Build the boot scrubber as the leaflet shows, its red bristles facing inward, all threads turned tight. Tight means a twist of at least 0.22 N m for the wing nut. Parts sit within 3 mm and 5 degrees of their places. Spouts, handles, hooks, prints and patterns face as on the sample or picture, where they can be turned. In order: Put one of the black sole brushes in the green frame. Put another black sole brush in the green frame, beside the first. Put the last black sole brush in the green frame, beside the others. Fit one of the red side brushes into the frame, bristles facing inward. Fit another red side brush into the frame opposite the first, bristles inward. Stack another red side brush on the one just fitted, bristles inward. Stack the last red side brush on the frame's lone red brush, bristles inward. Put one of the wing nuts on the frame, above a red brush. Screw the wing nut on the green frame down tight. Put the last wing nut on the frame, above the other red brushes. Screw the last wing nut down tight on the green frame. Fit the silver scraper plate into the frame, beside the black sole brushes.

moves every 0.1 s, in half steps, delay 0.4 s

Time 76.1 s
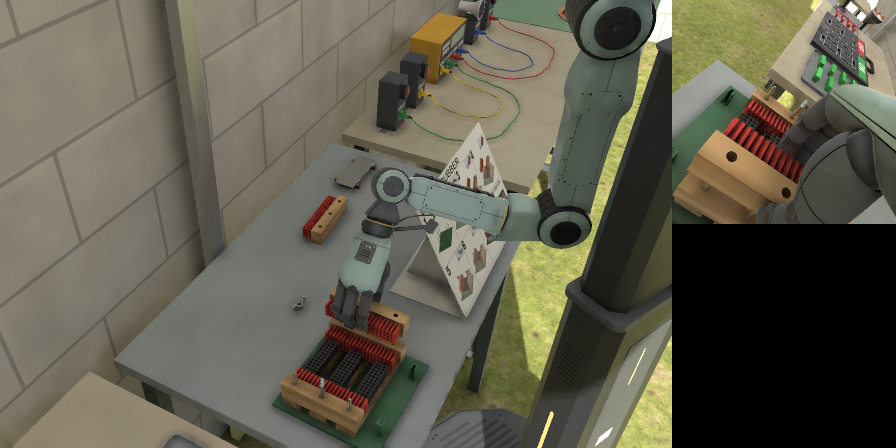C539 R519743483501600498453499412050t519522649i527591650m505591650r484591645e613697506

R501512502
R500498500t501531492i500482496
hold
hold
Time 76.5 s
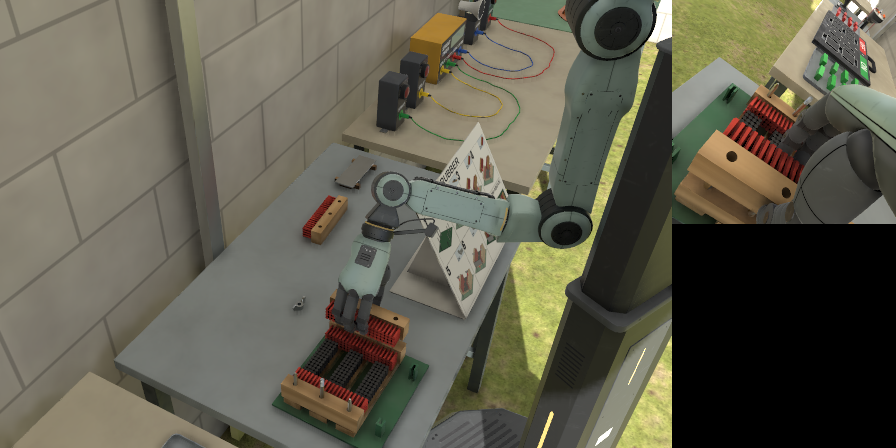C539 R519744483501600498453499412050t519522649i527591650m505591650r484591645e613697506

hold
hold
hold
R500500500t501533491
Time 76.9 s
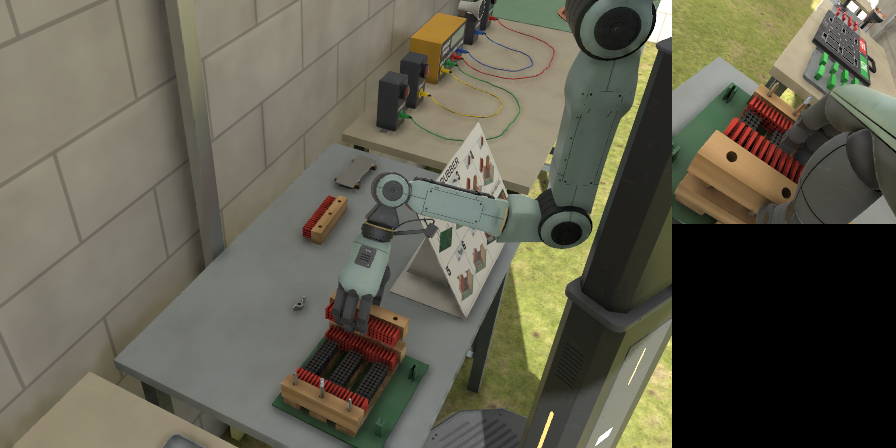C539 R519744483501600499453499412050t519522648i527591650m505591650r484591645e613697506

R503502501
R503502501502502499500
R501502502m501490497
R501500502500498500500
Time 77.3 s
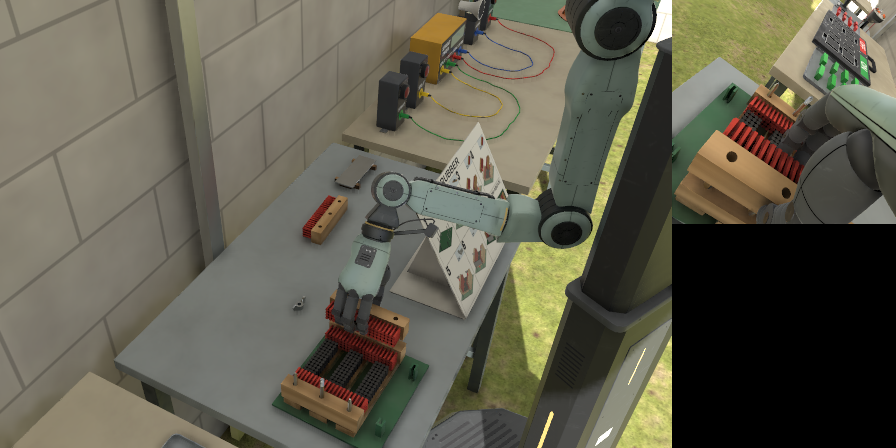C539 R519745483501600499453499412050t519522648i527591650m505591650r484591645e613697506

R498500501
R496500500500502500500t501532492m500490498
R497498499
R501498497500502500500
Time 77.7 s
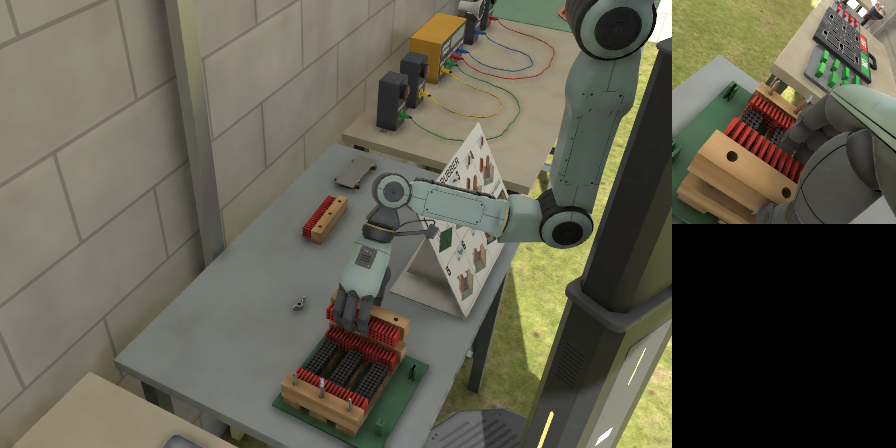C539 R520745484501600499453500412050t519522648i527591650m505591650r484591645e614697506

R502502499
R503504501t501531493i500483497m500491498
R501506502500498500500
R500506500
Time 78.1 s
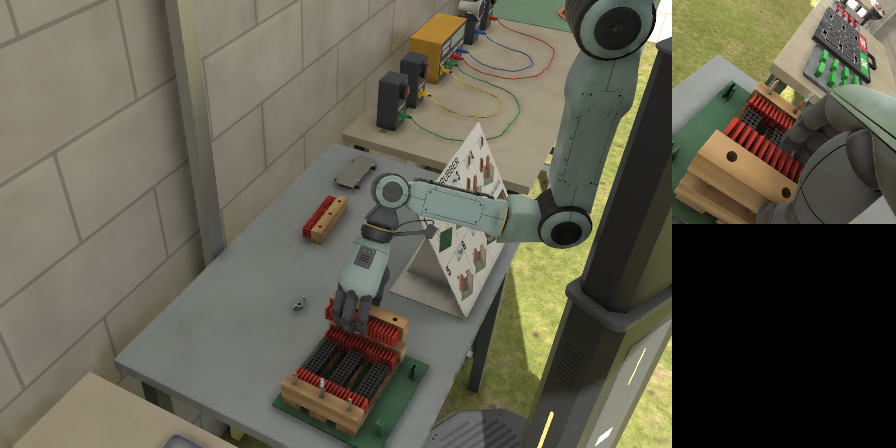C539 R519745483501600499452500412050t519522649i527591650m505591650r484591645e613697506

Rt501530493
hold
Rt501529493i500484497r501497500
hold
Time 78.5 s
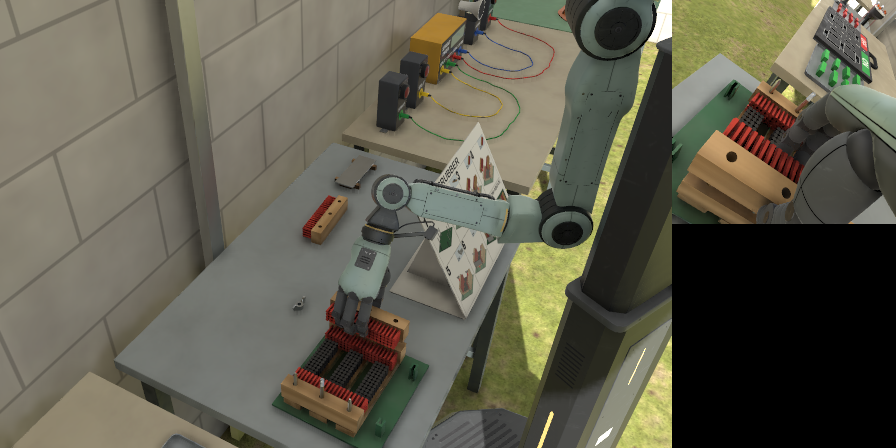C539 R519747484502600499453500412050t519522649i527591650m505591650r484591645e614697506

R500500500t501530493i500483497
R500510500t501531492r500496499
R500524500t501525494i500486497m501493498
R500528500t500510498i500495499m500497499r500499500
R501526502t500499500i500501500m499500500r500501500
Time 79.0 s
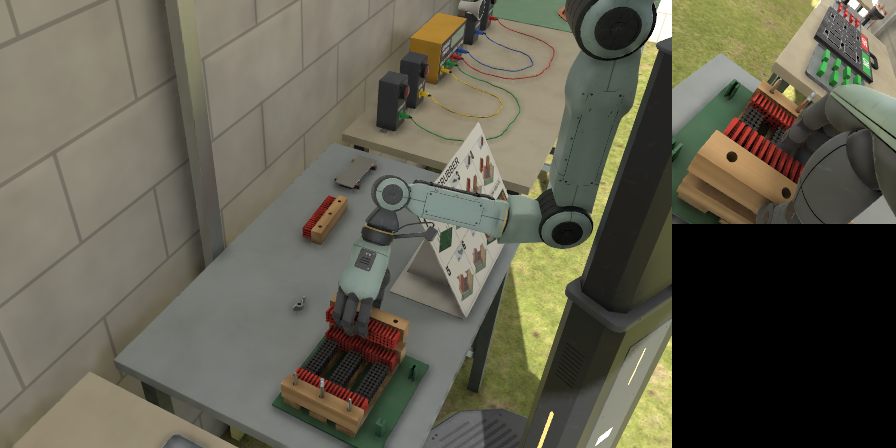C539 R519747484501600499453500412050t519522649i528591650m505591650r485591645e614697506

R501516502m500501500
Ri500501500m500501500r500501500
R500500500t499500500i500501500m500501500r500502500
Rt500498500i500503500m500503500r500503500
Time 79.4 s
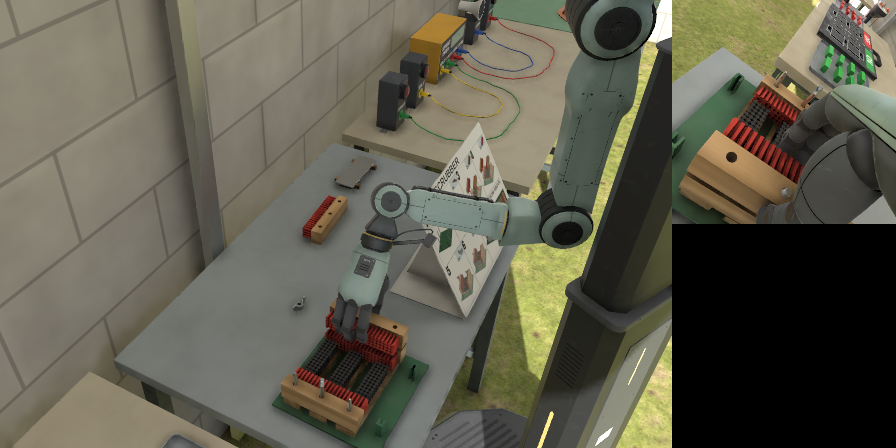C539 R519752484502600499453500412052t519521649i528592650m505592650r484592645e614697506

Rt500493500i500506500m500506500r500506500
Rt501493500i500506500m500507500r500506500
Rt501495500i500503500m500504500
R500498500t500499500m501501500
R500486500
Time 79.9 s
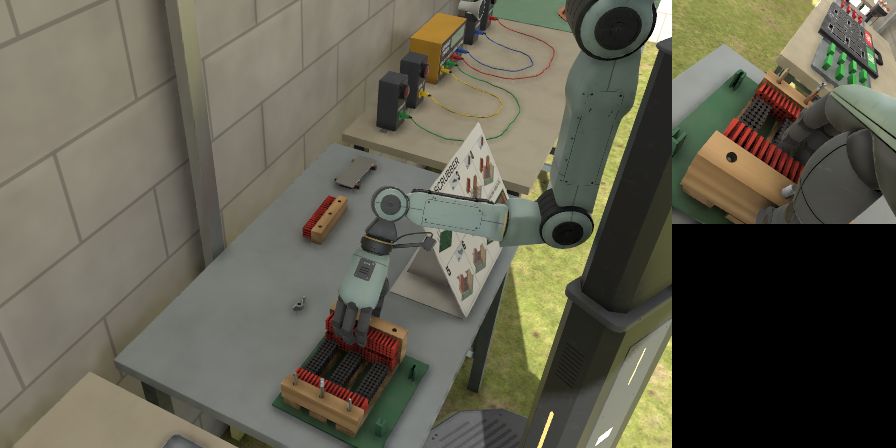C539 R519753484501600499453500412059t519517649i528596650m505595650r484595645e614697506

R499470503500502500500t500499500i500501500m500501500r500501500
R496448520498516501500t500496500i500505500m500504500r500505500
R492430545496532500500
R486432575494536501500m500503500
